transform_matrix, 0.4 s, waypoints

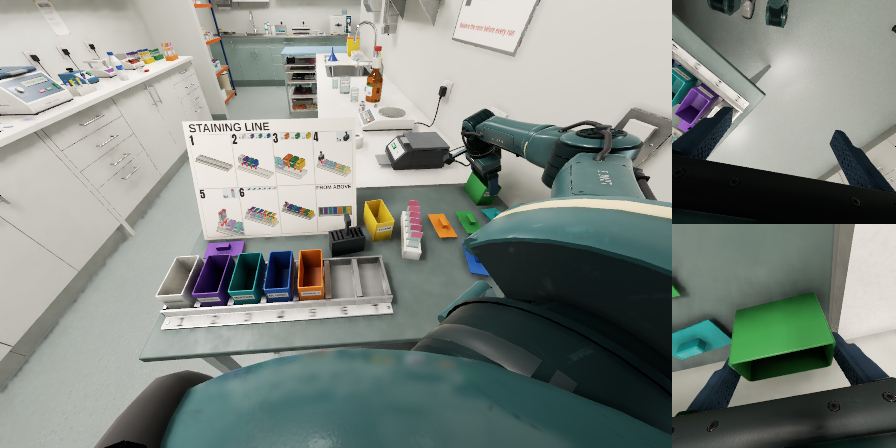R 328 -781 61, -25 -43 -87, 86 -52 1, 95. L 345 233 282, 0 0 -100, 0 100 0, 110. Base. Head -34 45. Camera 97 -46 468, 59 -40 -70, -57 -82 0
right matrix: 0.453 0.856 -0.251 0.328 0.741 -0.518 -0.428 -0.781 -0.496 0.008 -0.868 0.061; gripper: 0.095
left matrix: -1.000 -0.002 0.001 0.345 -0.002 1.000 0.000 0.233 -0.001 0.000 -1.000 0.282; gripper: 0.110
base: 0.000 0.000 0.000
head: -0.601 0.778

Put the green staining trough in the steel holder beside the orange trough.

right matrix: 0.453 0.856 -0.251 0.329 0.741 -0.517 -0.428 -0.768 -0.496 0.008 -0.868 0.096; gripper: 0.089
